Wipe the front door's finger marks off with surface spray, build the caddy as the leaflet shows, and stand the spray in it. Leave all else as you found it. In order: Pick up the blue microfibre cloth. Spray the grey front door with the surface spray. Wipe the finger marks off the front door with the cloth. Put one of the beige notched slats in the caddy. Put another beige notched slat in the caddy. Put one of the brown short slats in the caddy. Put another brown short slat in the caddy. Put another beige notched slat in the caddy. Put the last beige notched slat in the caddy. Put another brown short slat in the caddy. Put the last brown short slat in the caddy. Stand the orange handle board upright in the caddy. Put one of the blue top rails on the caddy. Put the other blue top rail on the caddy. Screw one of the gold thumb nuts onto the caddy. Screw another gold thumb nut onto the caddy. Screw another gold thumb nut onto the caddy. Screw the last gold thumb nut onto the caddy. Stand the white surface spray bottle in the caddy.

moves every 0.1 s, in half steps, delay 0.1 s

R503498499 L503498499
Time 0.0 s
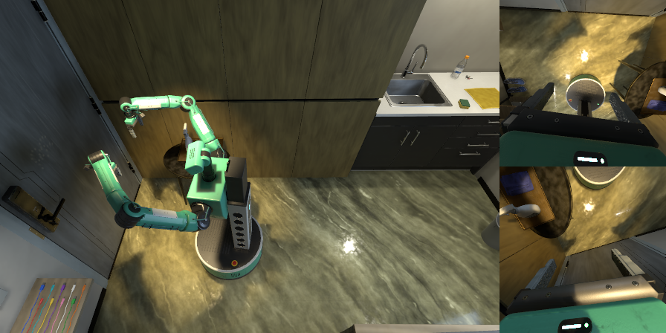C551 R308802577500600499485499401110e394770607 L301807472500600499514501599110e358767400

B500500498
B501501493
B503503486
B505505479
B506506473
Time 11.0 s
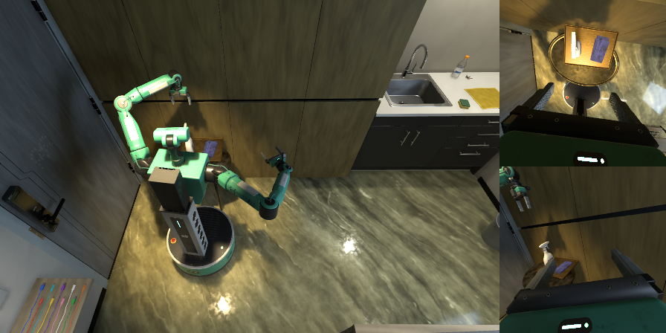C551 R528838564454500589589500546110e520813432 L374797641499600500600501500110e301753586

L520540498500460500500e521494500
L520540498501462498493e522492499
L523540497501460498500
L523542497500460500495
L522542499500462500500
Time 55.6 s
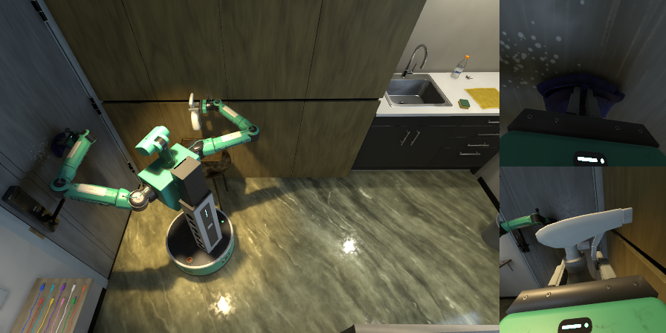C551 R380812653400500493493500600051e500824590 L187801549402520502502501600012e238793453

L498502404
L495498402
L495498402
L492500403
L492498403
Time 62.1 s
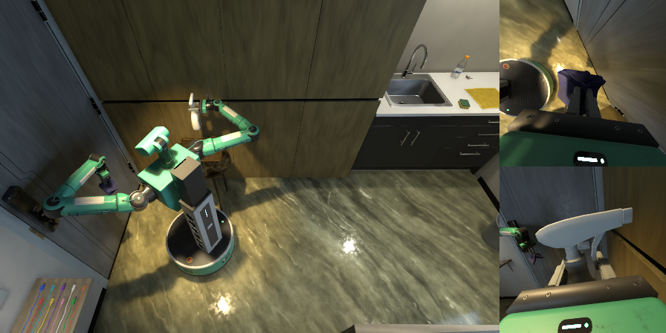C551 R380812653400500493493500600051e500824591 L247862515482598491420491559011e241796429

L526548534515480474500
L518530520512486484500
hold
hold
hold
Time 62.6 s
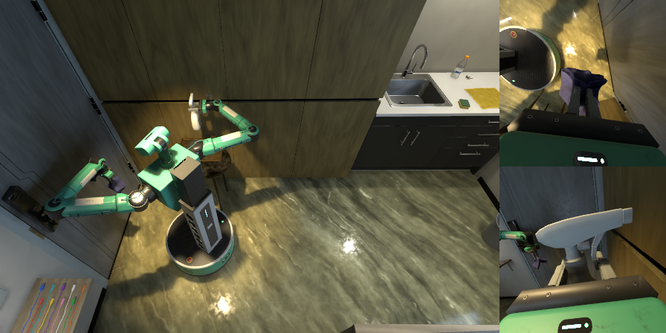C551 R380812652400500493493500600051e500824590 L252872522500600500411500547011e238804431

hold
hold
hold
B500500498
B500500492
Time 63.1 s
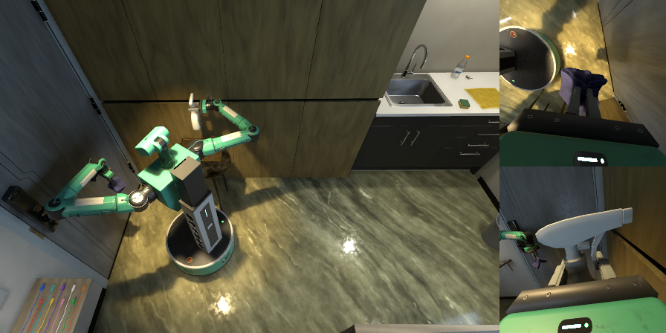C551 R380812652400500493493500600051e501824590 L252871522499600500412499547011e238804431

B500500483
B500500474
B499500465
B499499457
B499499449
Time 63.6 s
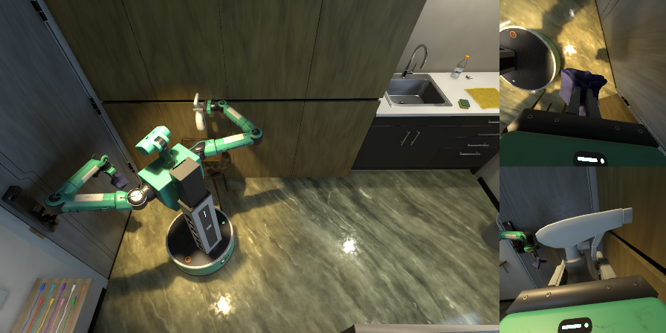C551 R395812652400500502502500600051e510824577 L255872533499600500416500554011e232804447

L501498498499500497500 B499500442
B499500435
B499500430
B499499425
B499499421
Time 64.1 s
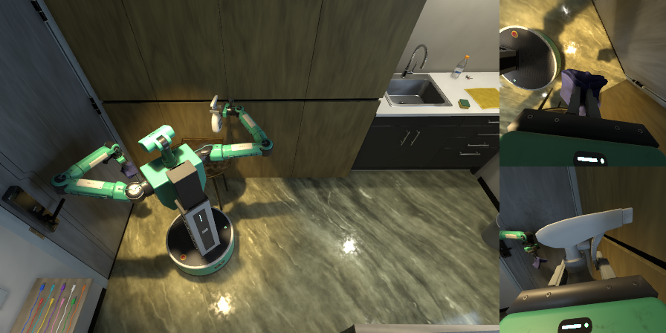C551 R431812645403500525525500597051e527824544 L268871562500600499431501572011e226804485

B499499420
L499500497502502501500 B499500417
B499500415
B499500416
B499499419
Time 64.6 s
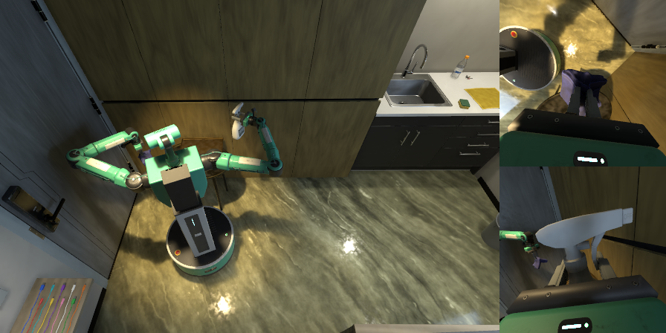C551 R475812623415500553553500585051e536824498 L294872594500600500456500590011e231804533

B499499422
B499499425
B499500429
B499500434
B499500441
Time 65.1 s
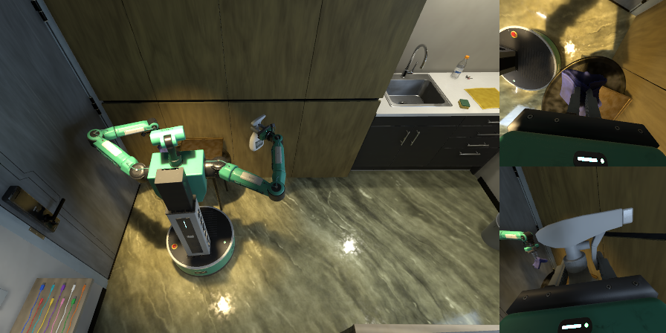C551 R508812593433500574574500567051e531824456 L326872614500600500483500599011e247804573

B499500448
L498498499 B499500454
B500499463
B500499471
B500500481
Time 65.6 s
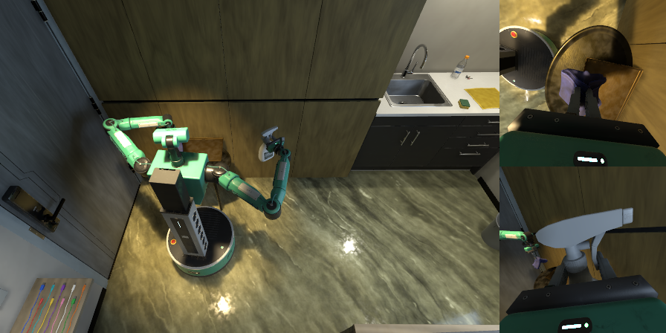C551 R523812570447500585585500553051e524824434 L348871622500600500500500600011e262804594

B500500489
hold
hold
hold
hold
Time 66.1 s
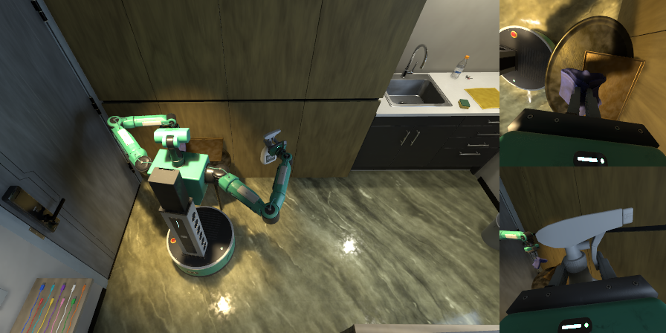C551 R525812566449500586586500551051e523824431 L351872624500600500503500600011e264804596

hold
hold
L530512520500502504500
L563528543501502510500
L580534554502504513500
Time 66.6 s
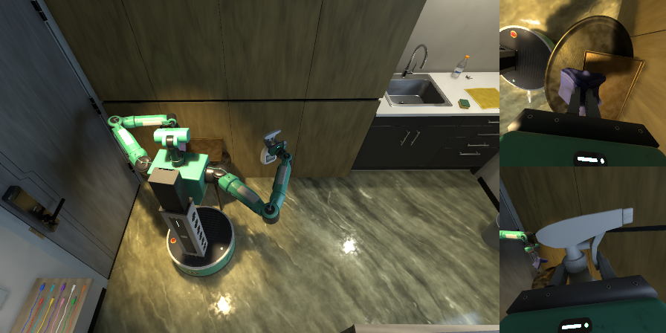C551 R525812566449500586586500551051e523824431 L356873626498600500503500600011e272803602

L580534554503504511500
L576532552502504508500
L576532552502504508500e610506546
L576532552503504511500
L580532554503504511500
